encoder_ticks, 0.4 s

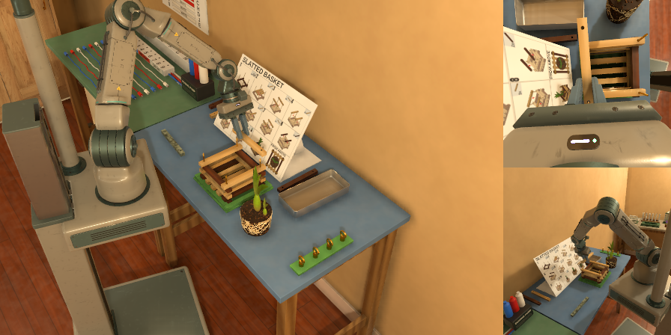R joints -70 42 -56 117 15 39 83, 482 111 171, 13 -39 -91, -96 -30 -1, 17. Torso joints 571. Base. Camera 54 -1263 1298, 24 71 -66, 94 -33 -2
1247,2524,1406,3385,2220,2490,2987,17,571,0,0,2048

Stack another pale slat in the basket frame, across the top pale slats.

1253,2537,1424,3389,2233,2474,2989,0,571,0,0,2048
